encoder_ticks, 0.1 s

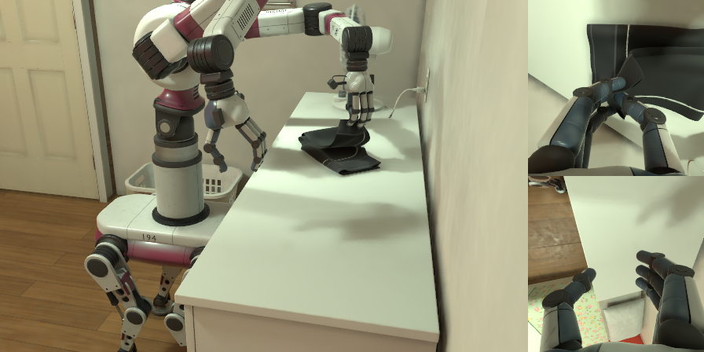R joints 139 -7 -71 125 77 -64 -110, 388 -504 977, 24 0 -97, 97 -1 24, 59, tips 0 -40 145, 23 38 147, 0 38 147, -23 38 147. L joints 107 15 84 83 -85 -79 12, 604 0 930, 7 -10 -99, -56 82 -13, 2, tips 0 7 145, 23 4 144, 0 -13 148, -23 -1 145. Torso joints 163. Camera 682 -1517 1400, -21 89 -40, 97 23 0
3634,1964,1240,3475,2925,1321,791,59,0,-40,145,23,38,147,0,38,147,-23,38,147,3269,2223,3001,2994,1081,1147,2186,2,0,7,145,23,4,144,0,-13,148,-23,-1,145,163

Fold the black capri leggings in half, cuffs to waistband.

3634,1964,1240,3474,2924,1321,792,60,0,-40,145,23,38,147,0,38,147,-23,38,147,3236,2183,2987,2940,1057,1176,2174,0,0,-7,138,23,6,143,0,1,143,-23,1,144,163
